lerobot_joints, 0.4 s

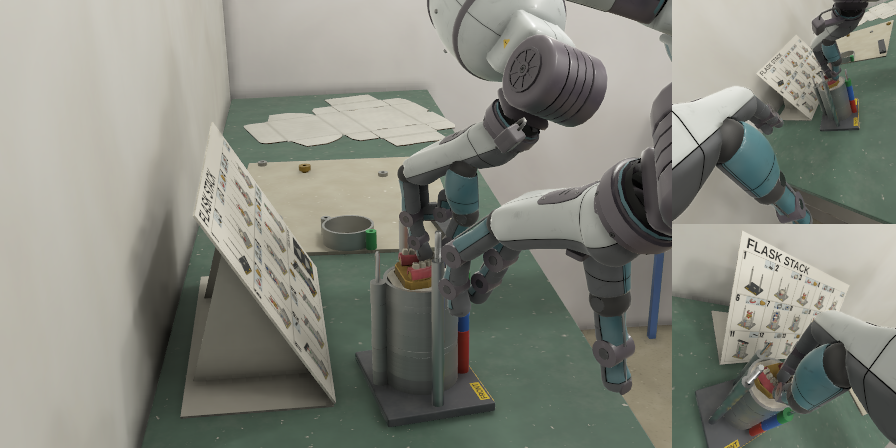R joints 135 2 -105 109 79 -104 141, 589 157 193, 6 -5 -100, 79 -61 8, 0, tips 22 45 153, 25 70 155, 9 56 81. L joints 82 99 -52 107 134 -60 -46, 551 501 262, 3 -23 -97, -66 73 -19, 119, tips 22 14 152, 30 -130 154, 6 -130 154. Torso joints 450. Base. Camera 734 1163 620, -3 -93 -36, -100 4 -4
{"right_j1.pos": 135.5, "right_j2.pos": 2.2, "right_j3.pos": -105.0, "right_j4.pos": 109.2, "right_j5.pos": 78.5, "right_j6.pos": -103.6, "right_j7.pos": 140.7, "right_grip.pos": 0, "right_thumb_x.pos": 21.9, "right_thumb_y.pos": 45.5, "right_thumb_z.pos": 153.0, "right_index_x.pos": 24.7, "right_index_y.pos": 69.9, "right_index_z.pos": 154.9, "right_middle_x.pos": 8.9, "right_middle_y.pos": 55.5, "right_middle_z.pos": 81.4, "left_j1.pos": 81.8, "left_j2.pos": 98.8, "left_j3.pos": -52.5, "left_j4.pos": 106.7, "left_j5.pos": 134.3, "left_j6.pos": -60.4, "left_j7.pos": -46.3, "left_grip.pos": 100, "left_thumb_x.pos": 21.5, "left_thumb_y.pos": 13.6, "left_thumb_z.pos": 151.9, "left_index_x.pos": 29.9, "left_index_y.pos": -129.6, "left_index_z.pos": 153.6, "left_middle_x.pos": 5.8, "left_middle_y.pos": -130.1, "left_middle_z.pos": 154.5, "t1.pos": 449.8, "forward.pos": 0.0, "left.pos": 0.0, "turn_left.pos": 0.0}

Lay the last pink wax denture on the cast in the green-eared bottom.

{"right_j1.pos": 135.7, "right_j2.pos": 2.3, "right_j3.pos": -104.7, "right_j4.pos": 109.1, "right_j5.pos": 78.7, "right_j6.pos": -103.8, "right_j7.pos": 140.4, "right_grip.pos": 0, "right_thumb_x.pos": 21.8, "right_thumb_y.pos": 45.5, "right_thumb_z.pos": 153.0, "right_index_x.pos": 24.6, "right_index_y.pos": 70.1, "right_index_z.pos": 155.0, "right_middle_x.pos": 8.9, "right_middle_y.pos": 55.5, "right_middle_z.pos": 81.5, "left_j1.pos": 81.8, "left_j2.pos": 98.8, "left_j3.pos": -52.5, "left_j4.pos": 106.7, "left_j5.pos": 134.3, "left_j6.pos": -60.4, "left_j7.pos": -46.4, "left_grip.pos": 100, "left_thumb_x.pos": 21.5, "left_thumb_y.pos": 13.6, "left_thumb_z.pos": 151.9, "left_index_x.pos": 29.9, "left_index_y.pos": -129.6, "left_index_z.pos": 153.6, "left_middle_x.pos": 5.8, "left_middle_y.pos": -130.1, "left_middle_z.pos": 154.5, "t1.pos": 449.8, "forward.pos": -0.1, "left.pos": 0.0, "turn_left.pos": 0.0}
